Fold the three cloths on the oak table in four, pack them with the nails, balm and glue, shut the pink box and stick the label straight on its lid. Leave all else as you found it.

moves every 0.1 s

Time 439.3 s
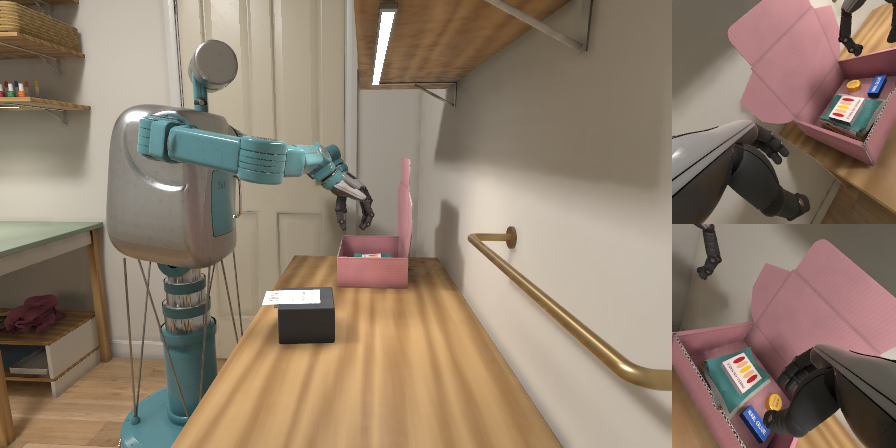C511 R512557531502600506598497518039t515520624i521574625m504574625e461509455 L516557604501600494408503538053t515488625i521419626m504421626e446512672

R501478468509502501500 L503478479491497502500t500497500i500505500m500505500
R503478467510503501500 L504477479491497503500t500498500i500505500
R505476468510503501500 L506476480490496503500t500497500
R506476470510503501500e478488474 L507475480490496503500t500494499i500506499m500502499
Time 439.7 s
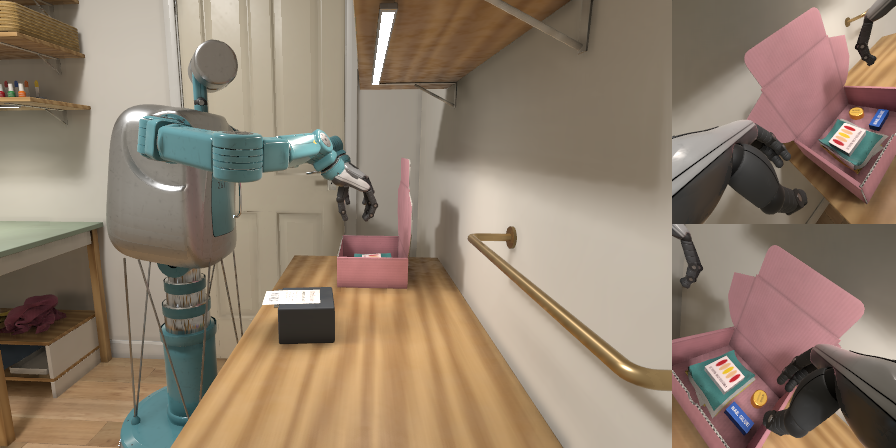C511 R512549520502598518599496514040t515520624i521575625m504575625e452507441 L517549596498598482406504534044t515484625i521425626m504425625e450512669

R508474472511503501500e480489479 L508475482490496503500t500499500i500500499m500501500
R509473474511503501500 L510473484489496503500t500499500i500499500
R511471477512503501500 L512471487488496503500m500499500
R513469481513504501500 L514469490488496503500
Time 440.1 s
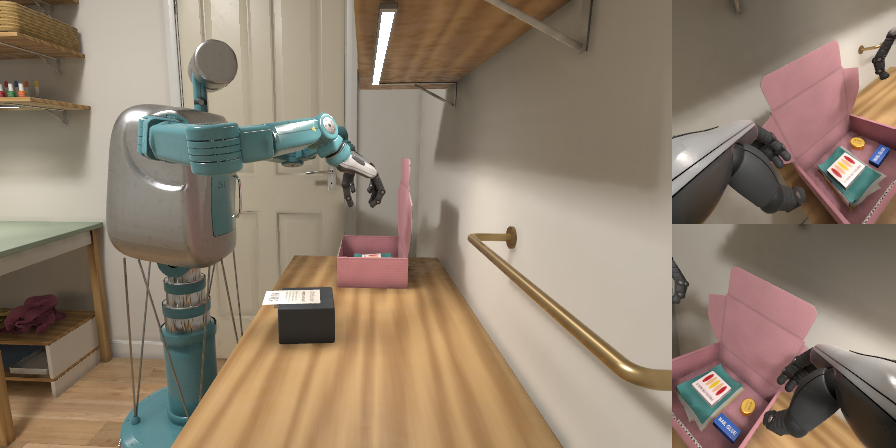C511 R516536508501594535599495509040t515520624i521575625m504575625e444503433 L521536587495594465404505527040t515481624i521426625m504426625e455510665

R515468486513504502500 L515468494487496503500
R516468491514504502500 L516468497486495503500
R518468496514504501500 L518468499487495503500
R519468497513504501500 L519468500487495503500e508491494
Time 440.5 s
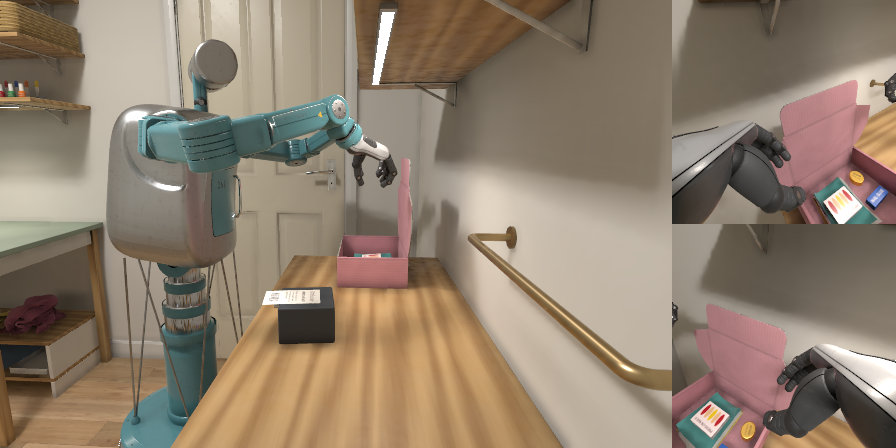C511 R523522504502585553600496502040t515520624i521575625m504575625e443501433 L528522585494585448402504519040t515480624i521426625m504425625e458508663

R521469497512504501500e508493506 L521469500488496503500
R523471497512504501500 L523471501488496503500
R526476497513504501500 L526476500487495504500
R529483497514504501500 L529483500487495504500
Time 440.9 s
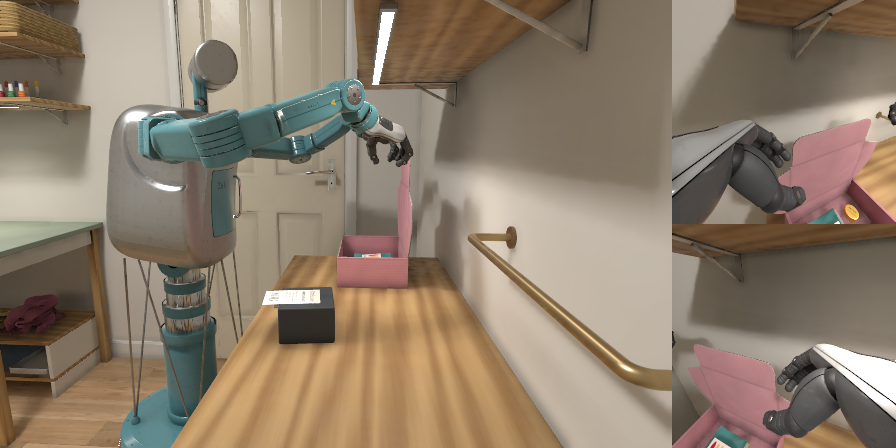C511 R531510504503575566600498497040t515520624i521575625m504575625e448499436 L536510584493575435401502514040t515480624i521426625m504425625e463505658

R532491499511503500500 L534490497490496502500
R532497502507502500500 L535497494493497501500
R526502507504502500500 L528502489496498501500
R519506512 L519506486498499500500
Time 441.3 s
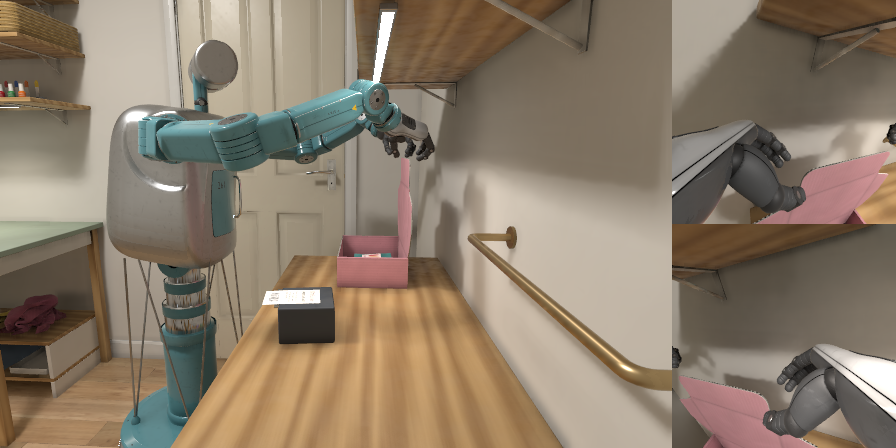C511 R546507505505565576600500493040t515520624i521575625m504575625e455500444 L551507582493565424400500509040t515480624i521426625m504425625e469505648

R510508513501501500500 L509507486499499500500
R503508511 L502508489
R500505506 L499506494
hold
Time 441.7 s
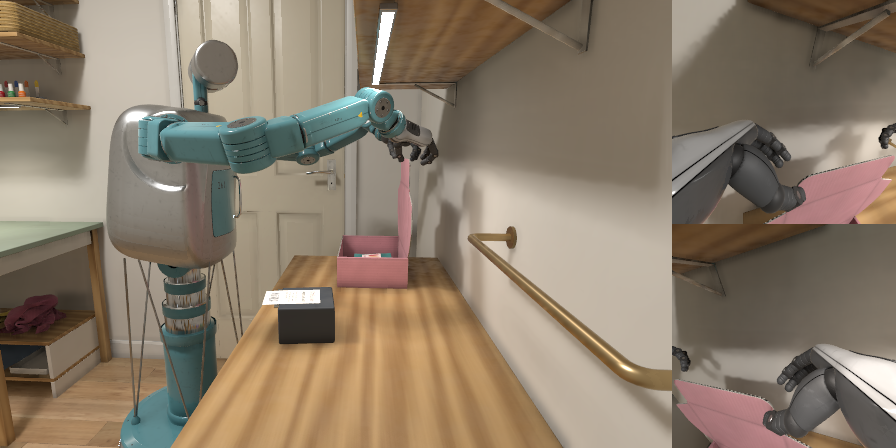C511 R548509509506564576600500492040t515520624i521575625m504575625e457502447 L553509577494564424400499508040t515480624i521426625m504425625e471506645

hold
hold
R500503502 L500502497
R501505505 L500505494
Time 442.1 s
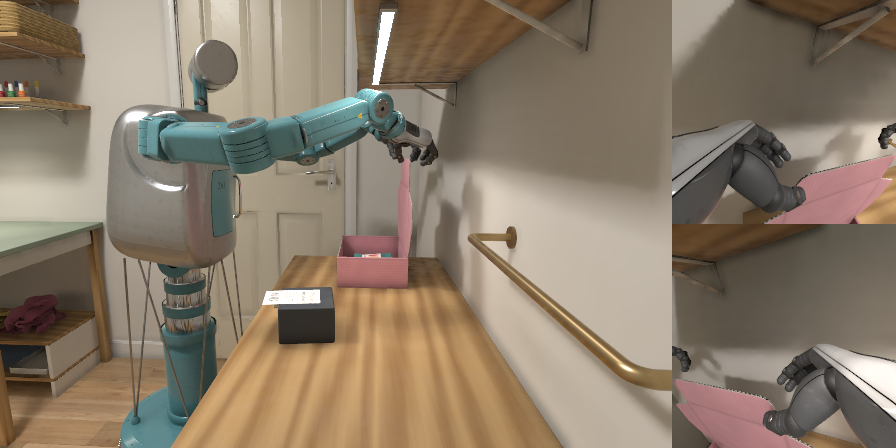C511 R548510510506564576600500492040t515520624i521575625m504575625e457502447 L553510576494564424400500508040t515480624i521426625m504425625e471506645

R501508510 L500508490
R501510512 L499510488
R501510512e502501503 L499510488
R501509511 L499509489
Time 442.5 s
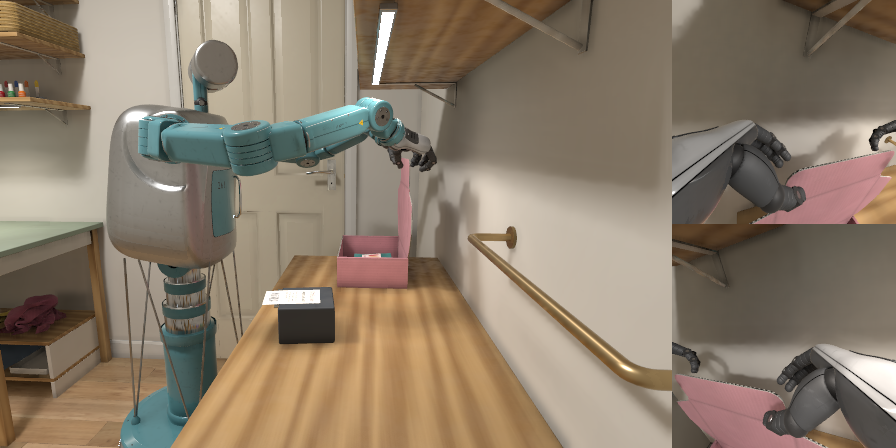C511 R549514514506564576600500492040t515520624i521575625m504575625e458503449 L553514572494564424400500508040t515480624i521426625m504425625e471508643

R501506508 L499507491
R500505506 L499505494
hold
R500501501
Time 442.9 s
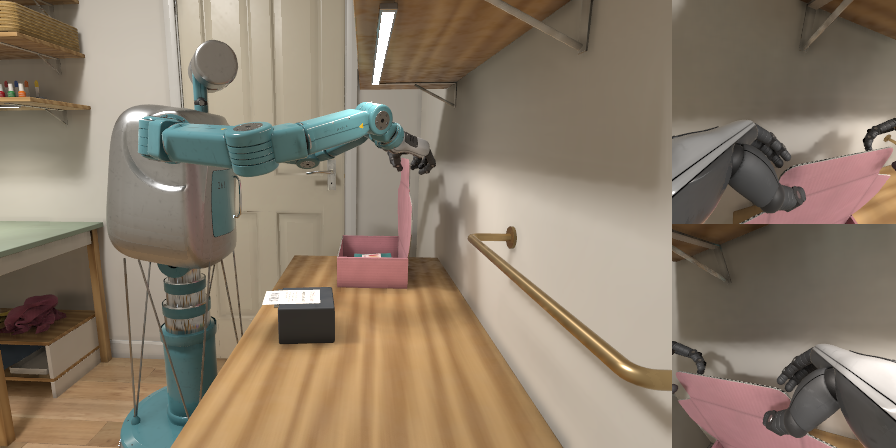C511 R549516517506564576600500492040t515520624i521575625m504575625e458504449 L553516569494564424400500508040t515480624i521426625m504425625e471510642

L500500500
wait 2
Rt501506500i500495500m500496500 Lt500495500i500505500m500505500
hold
Ri500495500m500496500 Lt500495500i500505500m500505500
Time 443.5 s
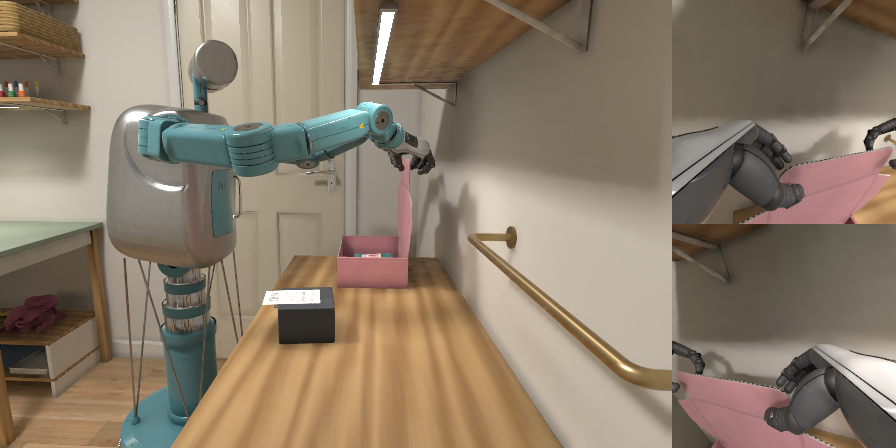C511 R549516517506564576600500492031t515525624i521570625m504571625e459504449 L553516569494564424400500508031t515476624i521430625m504430625e471510642

Rt500504500i500495500m500496500 Lt500496500i500505500m500505500
Rt500504500i500495500m500496500 Lt500496500i500505500m500505500
Ri500494500m500496500 Lt500496500i500506500m500505500
Rt500504500i500494500m500496500 Lt500496500i500506500m500505500
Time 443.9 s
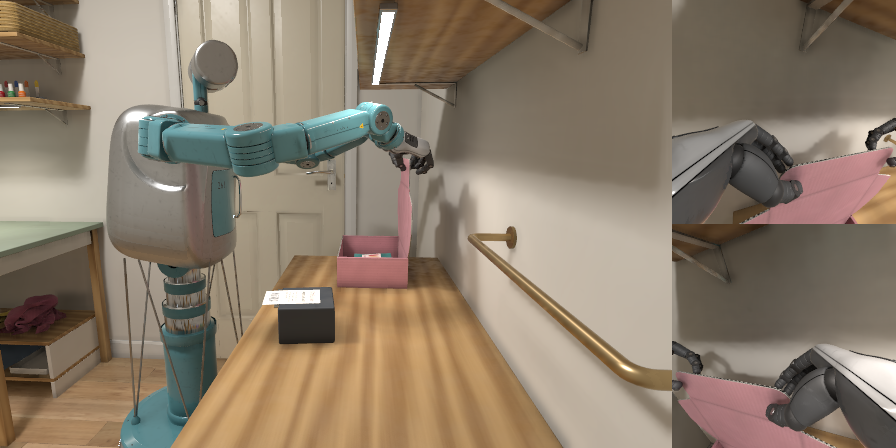C511 R549516517506564576600500492022t515529624i521564626m504566625e459504449 L553516569494564424400500508020t516472624i521437626m504436625e471510642

Rt500504500i500494500m500496500 Lt500496500i500506500m500505500
Rt500504500i500494500m500496500 Lt500496500i500506500m500505500
Rt500504500i500494500m500496500 Lt499495500i500506500m500505500
Rt500504500i500494500m500496500 Lt499495500i500506500m500505500
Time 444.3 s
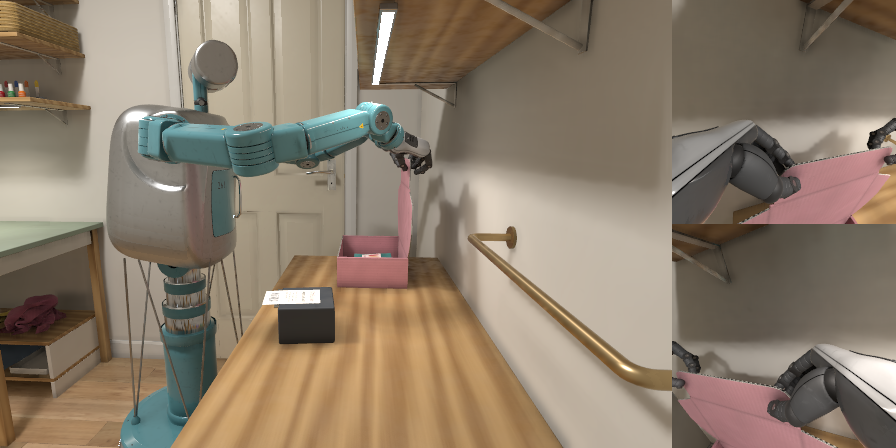C511 R549516517506564576600500492012t516533624i521557626m504562625e459504449 L553516569494564424400500508010t515468625i521443626m504441625e471510642

Rt499504500i500494500m500495500 Lt500495500i500506500m500505500
Rt499504500i500495499m500495500 Lt500495500m500505500
Rt500504500i500498499m500495500 Lt500499500i500503499m500505500
Rt500505500m500495500 Lt500494498i500506498m500501499
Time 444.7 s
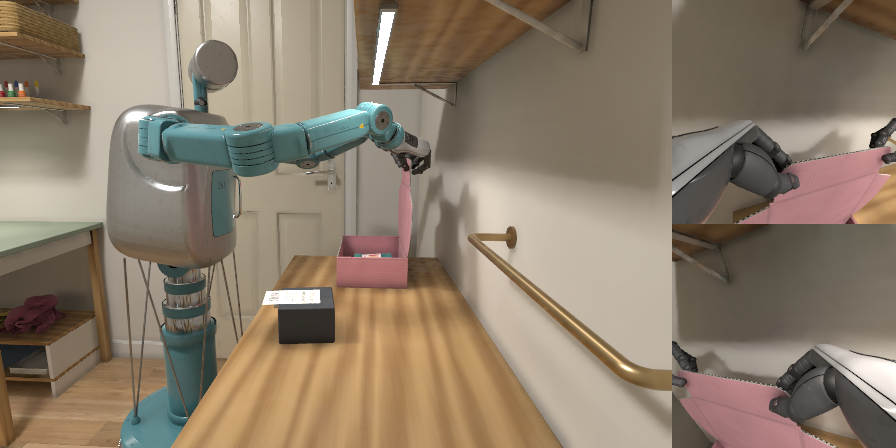C511 R549516517506564576600500492002t515537625i522553626m504555625e459504449 L553516569494564424400500508001t515464625i521448626m504448625e471510642

Rt500499500m500495500 Lt502484494i499511495m500502498
Rt500505498i499496498m500499499 Lt503476489i498517492m500505496
Rt501515495i498489496m501497498 Lt503475489i498518492m501506497
Rt503524490i498485494m501495497 Lm501506497
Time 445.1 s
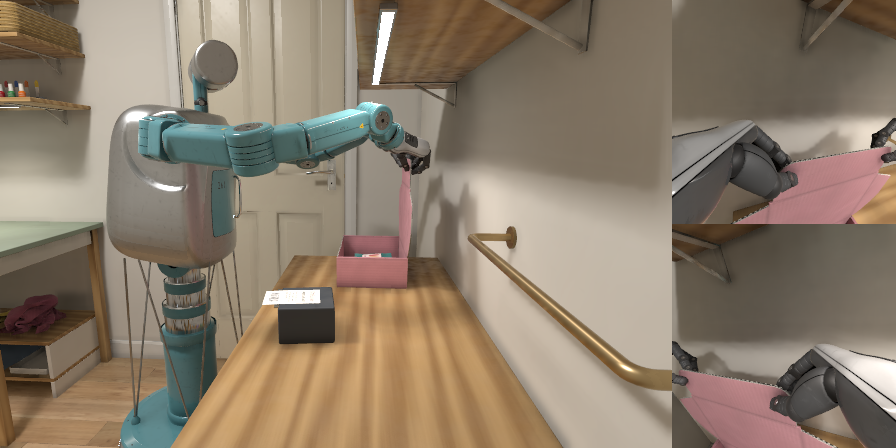C511 R549516517506564576600500492000t515539624i521552625m504553625e459504449 L553516569494564424400500508000t515461624i520449626m504448624e471510642

Rt503526488i499483492m501493496 Li498519491
Rt503525489i499482492
hold
Ri501482492
hold
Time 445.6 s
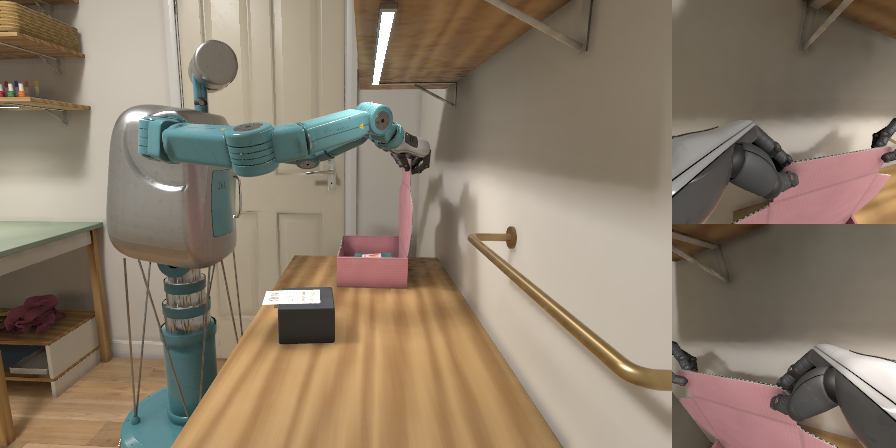C511 R549516517506564576600500492000t515540624i522552625m505553624e459504449 L553516569494564424400499507000t516461624i522450626m505449624e471510642

hold
hold
R499500500500500497500 L499500500500500497500
R497500500500500494500 L498500500500500494500
R495500501499500491500 L495500501499501491500
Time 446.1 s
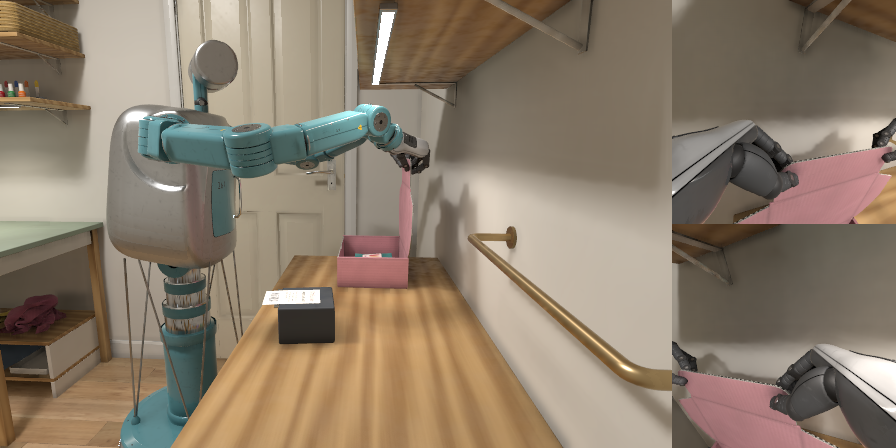C511 R548516517509564576600496492000t516540624i522552626m505553624e457504448 L553516569497565424400503507000t516462624i522450626m505449624e471511644

R494500501499500490500 L494500501499501489500
R494501501499499489500 L493500501499500488500e491507514
R494501500499499488500 L493501500499500488500
R493501500499500488500 L493501500499501488500
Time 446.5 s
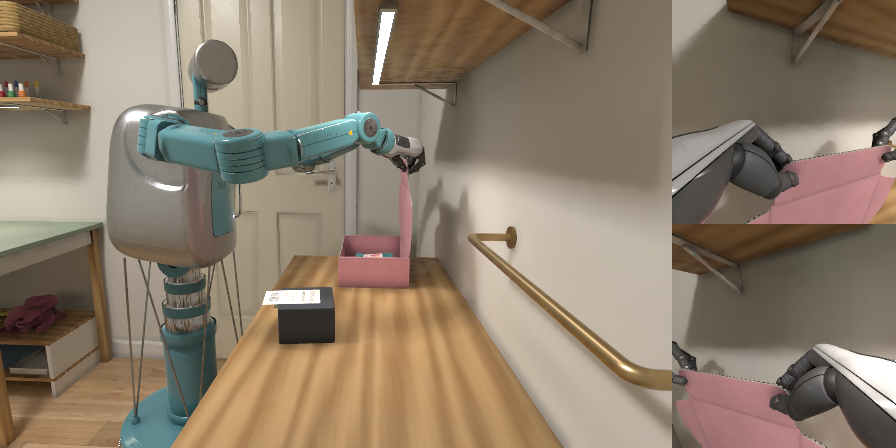C511 R546516517518563575598480492000t516540624i522552626m505552624e454507444 L550516570507563423402520507000t516461624i522449626m505449624e467514649

R493502501499500488500 L493502500499501489500
R493502501499500488500 L493502500499500489500m500504498
R493503501499500488500m500495498 L493503500499500488500
R493504501499499488500 L493504500499501488500
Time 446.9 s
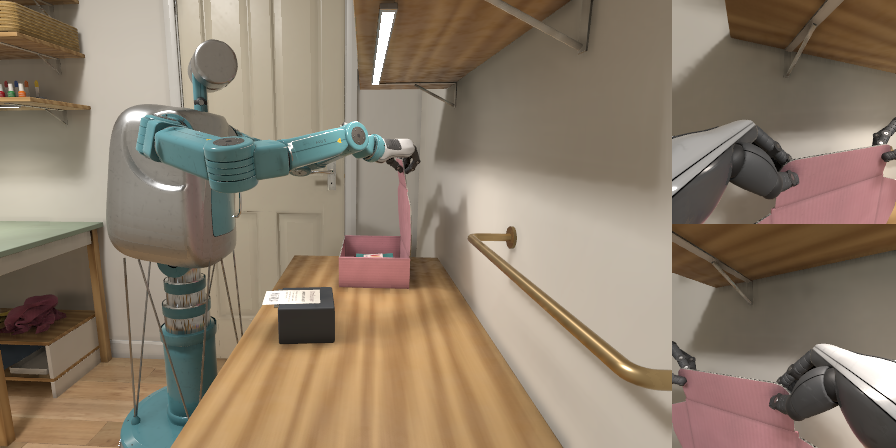C511 R544516517530560574593464492000t517540624i522552626m505552624e450511440 L548516570518560422407536507000t517461624i523449626m505449624e463519653

R493504501499499488500 L493505500499501488500
R493505502499500488500 L493506500499500488500
R493506502499500488500 L493507500499500488500i496521490m500503499
R494508501499500489500 L494508500499500488500
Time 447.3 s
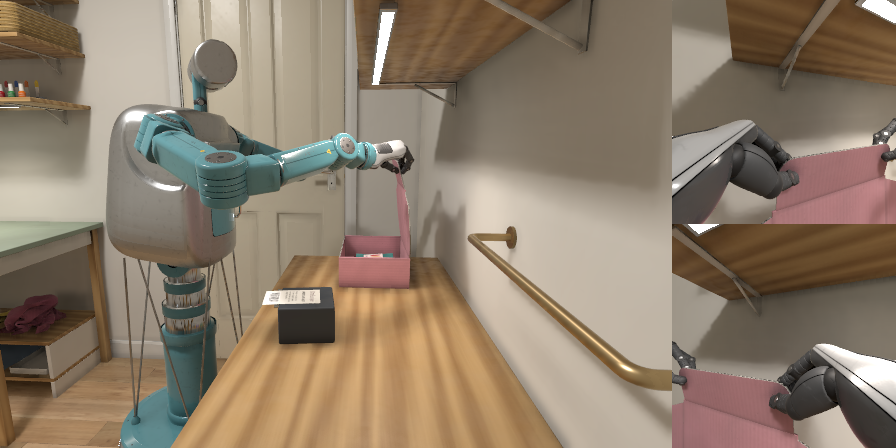C511 R541517517539555574586449493000t517540624i522553626m505551624e446519439 L545517570527555421414551506000t517461624i523448626m505450624e459524656

R495509501499500489500 L495509499500500489500
R495510502499500490500t499523489i497479490m500496498 L496510499500500490500
R496510502499499491500 L497511499500501492500
R498510501499500494500 L498511499500500494500t500478490
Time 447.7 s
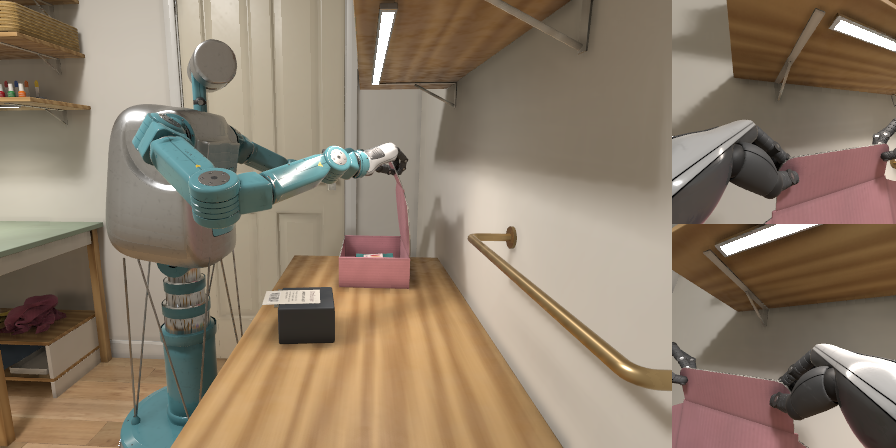C511 R538518517548548573575435494000t517542624i521554626m505552625e442527440 L542518570536548420424565506000t518460623i522447626m505449624e455529657

R500510501499500496500 L500510499500500496500
L501510499501500498500
L502508499501500500500
hold
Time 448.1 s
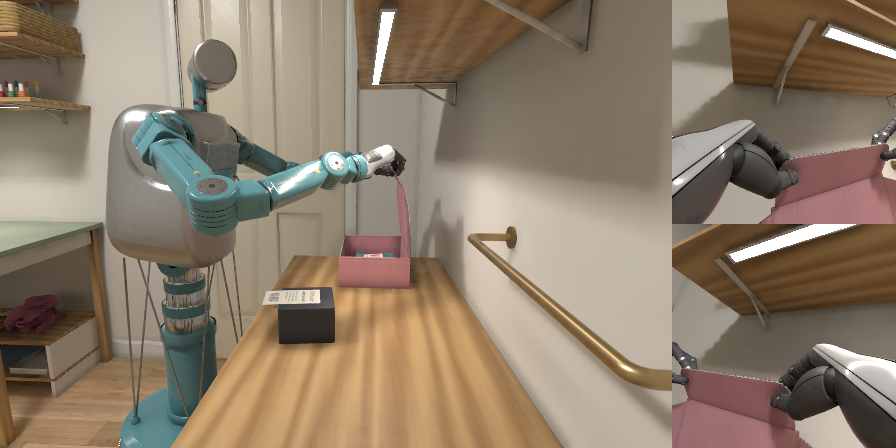C511 R537519517550546573572431494000t516542624i521554626m505553625e441530440 L541519571538546420428569505000t517460623i522447626m505449624e454531657

Rt500521490i499478489m500494497 L503507499t499479491i497523489
hold
R503506500 L503506499
R502504500 L502505499
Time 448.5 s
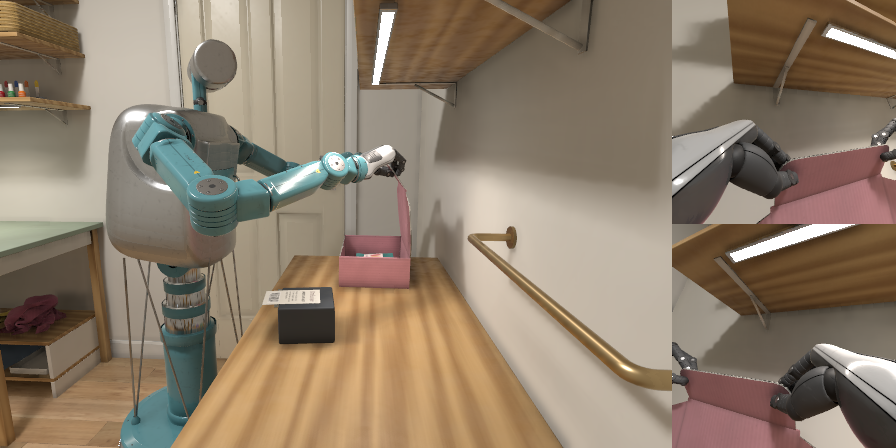C511 R537519517550546573572431494000t516541624i520553626m504553624e441530440 L541519570538546420428569505000t516460624i521448626m505449624e454531657

R500503500 L501504499
R500502500 L500503500
R500502500 L500503500
L501503499
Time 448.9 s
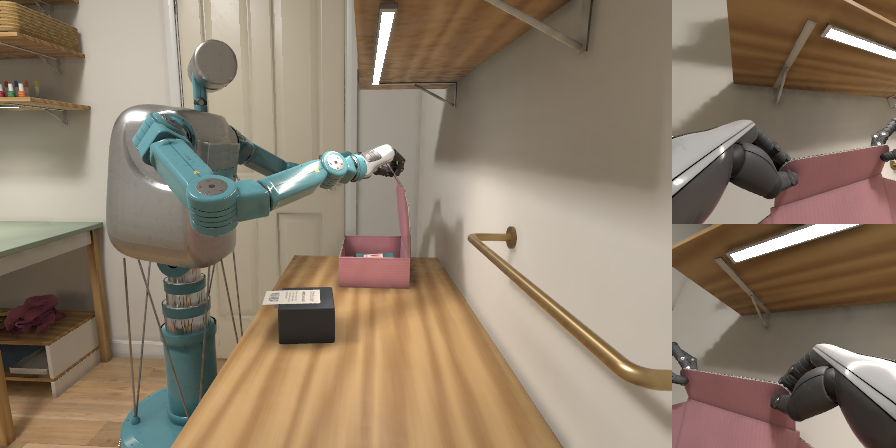C511 R537519518550547573573432494000t516541624i520553626m504552624e441530440 L541518570538546420428569505000t516461624i521448626m505449624e453532657

hold
hold
R500503500500500498500t499520492i499482492m500496499 L500504500500500498500t499481492i498519491m500503498
R499504500499500495500t499518493i500483493m500497499 L499504500500500496500t499483493i498518492m500502499
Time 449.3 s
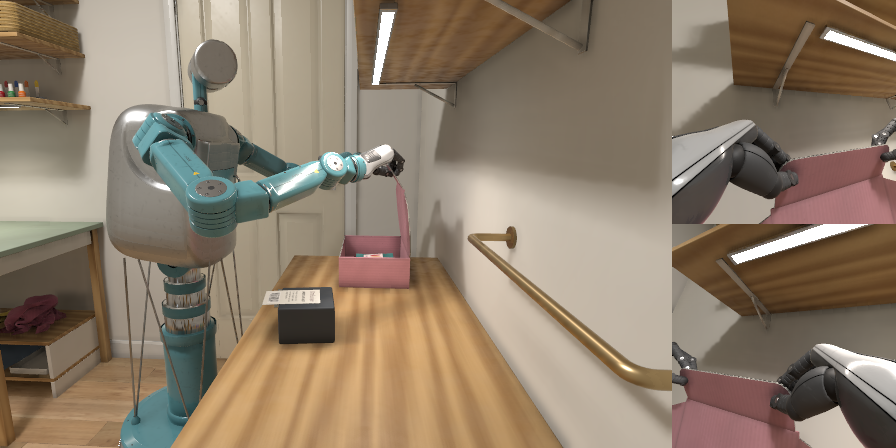C511 R537519517550546573572431494000t516541624i522553626m504552624e440531440 L541518570539546420428570505000t516461624i521448626m505449624e453532657

R497504501499500493500t498516494i498485494m500498499 L498505500500500493500t499484494i498517492m500501499
R496504502499500491500t496517493i494488495m500499499 L497505499500500491500t498484494i497516493
R497505502500500489500t494517493i493489495 L497506499499500489500t498485494
R498506501499500489500t496515494i496487494 L498507500499500489500t499486495i499516493
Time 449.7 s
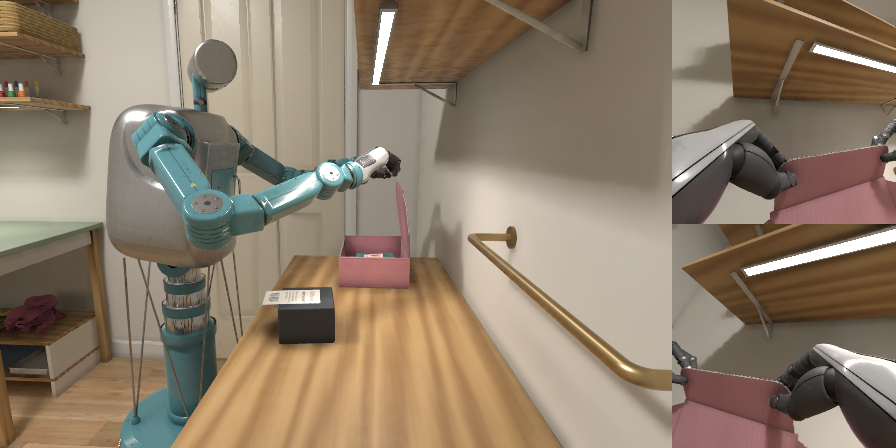C511 R535519517556540573562422495000t516541624i523554626m504552624e437538443 L539519570544539419438578504000t514461624i516448626m505448624e451536656

R499507501499500489500t496513495i497485494 L499509501500500489500m500501500
R499508500499500489500i498484493 L499510501500500490500t500487495
R500509500499500489500i498483493 L500511501500500490500t500488496
R500509500499500489500t497512495 L500511501499500490500
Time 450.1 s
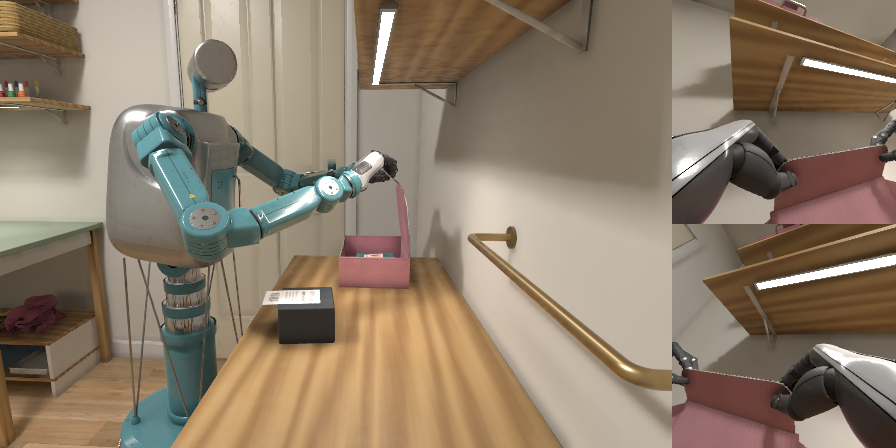C511 R534521518562530573547412496000t515541624i519554626m504553625e435545447 L538521571550530419453588504000t514461624i517448626m505448625e449539656

R501509500499500490500 L501511501499500489500
R501510499499501490500 L501511501500499489500
R501509499499501489500 L501510500500499489500
R501509499499500489500 L501510501500500490500
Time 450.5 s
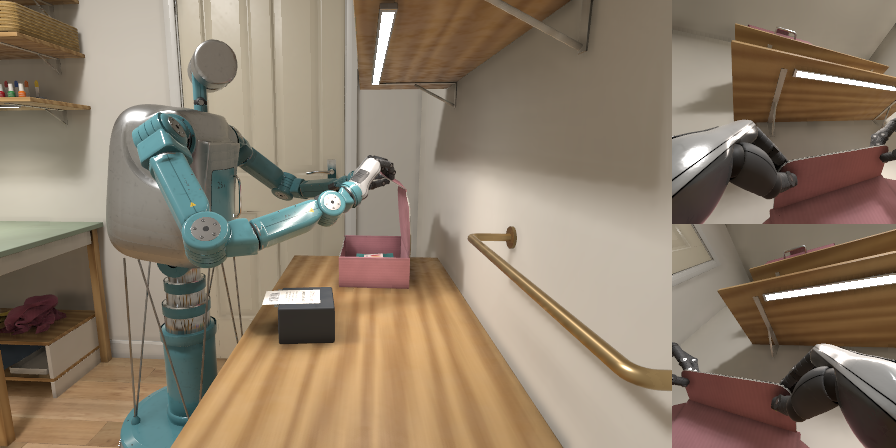C511 R533523518566520572532405497000t514540624i518553626m504553625e433550451 L537523571555520419469595502000t514461624i517448626m505448625e448542654

R502509499499500489500 L501510501499500490500
R502509499499501490500 L501510501499500490500
R502509499499501491500 L502510500500499491500
R502507499499501492500 L502508500500499492500
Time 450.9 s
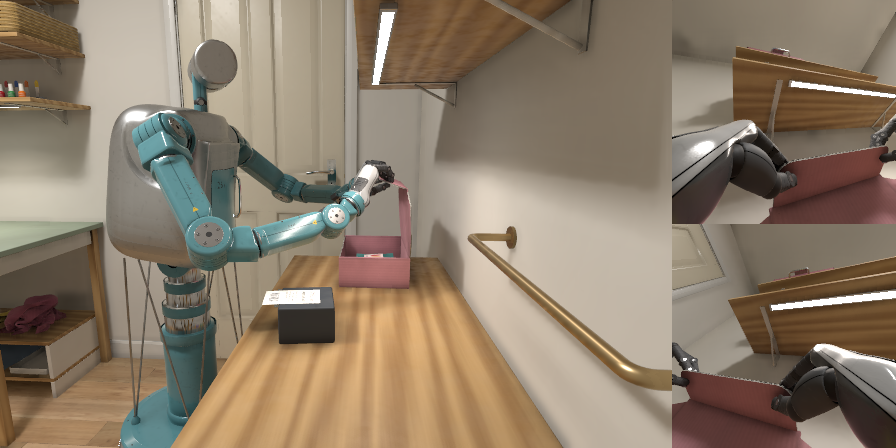C511 R533526518569511572518402499000t513540624i518553626m504553625e433553455 L537525571557511419483599501000t514461624i517448626m505448625e449543651

R502506499499500494500 L502507501500500494500
R502505499500500496500m500499500 L502506501500500496500
hold
R502502499500501499500
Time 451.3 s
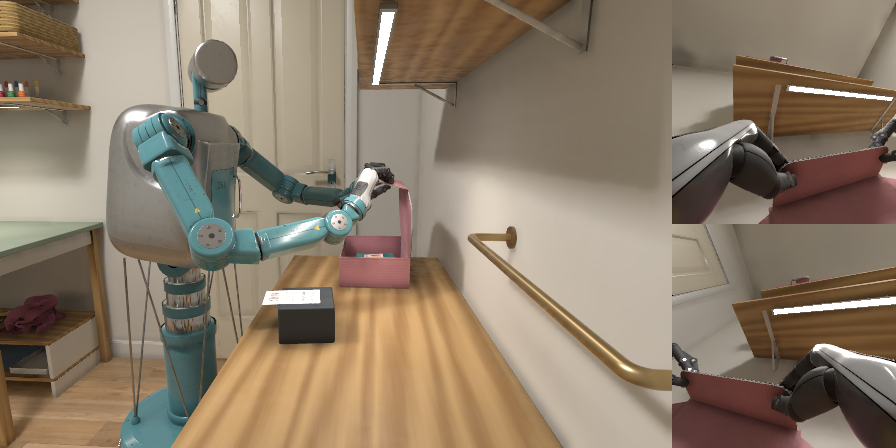C511 R533527518569507572512401499000t513540624i518553626m504553625e433554458 L537526571557507418489599501000t513461624i517448626m505448625e450544649

hold
hold
hold
R501503499500500499500t499511496i502487495 L501503501500500498500t500489496i503514494m500500499
R500504499499500497500t499509497i502489496 L501505501500500496500t500491497i503513495
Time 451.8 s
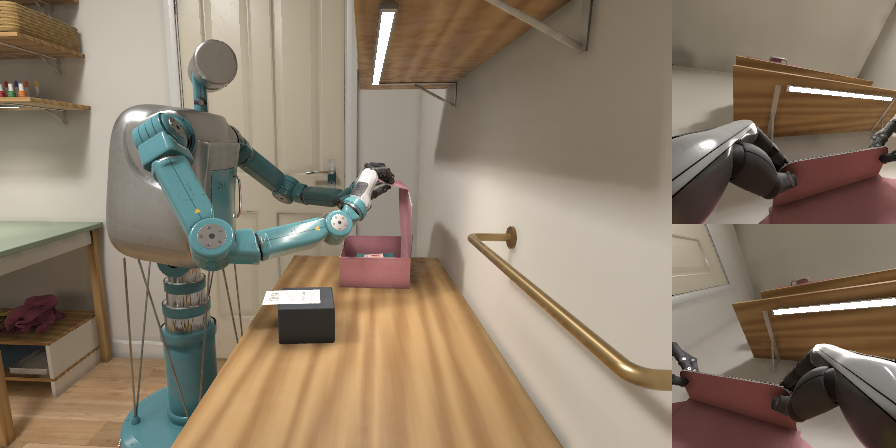C511 R533527518569507572511401499000t513540624i518553626m504553625e433554458 L537527571557506418490599500000t514461624i518448626m505448625e450544649

R500505500499500494500t500508497i502490496m500499499 L501506500500500494500t499492497i502511496
R500506501499500492500t500507498i501491497 L499506499500500493500t499493498i500509497m500500501
R500507501500500491500i500492497 L499507499499500492500t499494498
R500508501500500491500t499507498i499493497 L500508499499500492500i500508497
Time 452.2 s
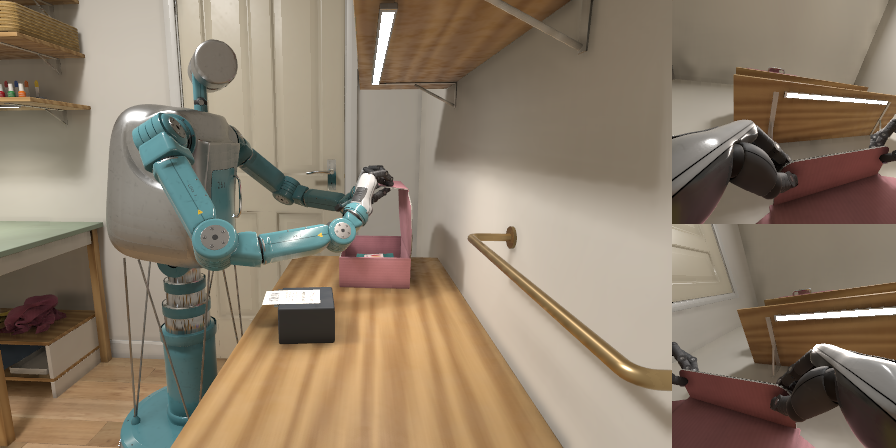C511 R533529518570500572500400500000t515539624i522553626m504553625e434555461 L537528571558500418500600500000t514462624i521448626m504447625e451545646

R501509501499500492500t499506498 L501509499500500492500t499495498m500501499
R501509501499500493500 L501510499500500493500
R502509501499500493500m500499500 L501509499500500493500
R502508501499500493500i500494498 L502509499500500493500
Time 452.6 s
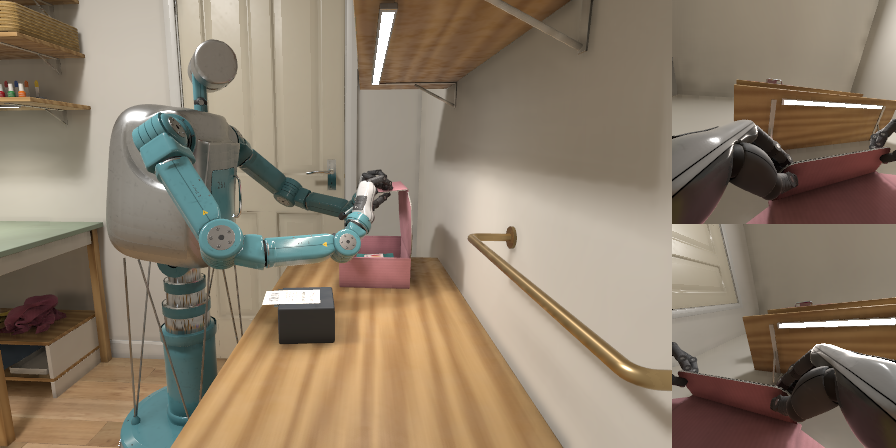C511 R533532518569493572489401500000t514539624i521552625m504554625e437555465 L537532571557493418511599499000t514462624i522449626m504447625e453546642

R503508501500500494500 L502509499500500494500t499495499
R503508501500500495500 L503509499499500496500
R503507501499500496500t500506498 L503509499500500496500
R503506501499500497500 L502507499500500497500i499506498
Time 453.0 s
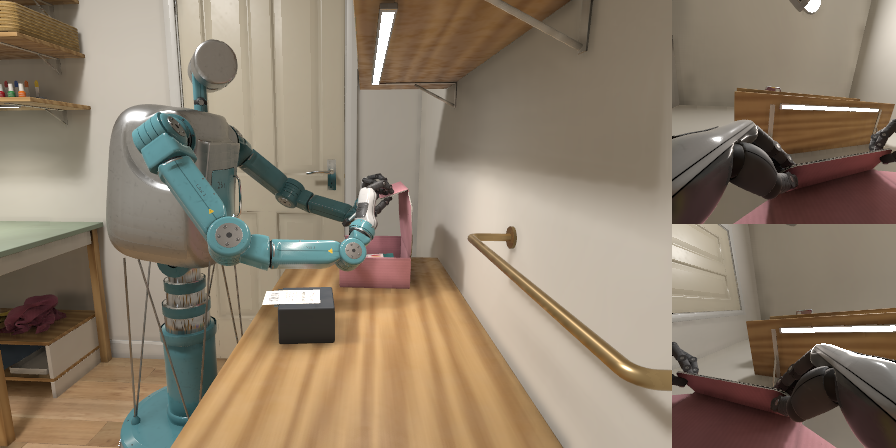C511 R533535518569488571482402501000t514539624i522552625m503555626e440555468 L537534571557488418518598498000t514462624i522449626m504446625e455547637

R502505500500500498500 L502506499500500498500t501495498
R502504501 L502504499500500499500
R502502501500500499500 L502503499500500499500
hold
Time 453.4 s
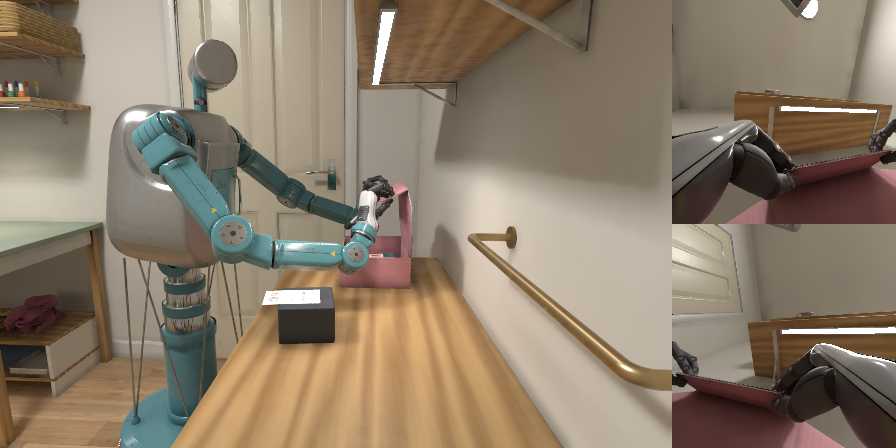C511 R534536518569486571479402501000t513538624i522551625m503555626e441554470 L538536571556486419522598498000t514463624i522450626m504446625e456546634

Rt502506499i499496499
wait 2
Rt501503499i500498499m500498499 Lt501497499i499503499m500501499
Rt500500499i501500500m500499500 Lt501500500i500499500m500501500
Rt500499500i500501500m500501500 Lt500501500m500499500
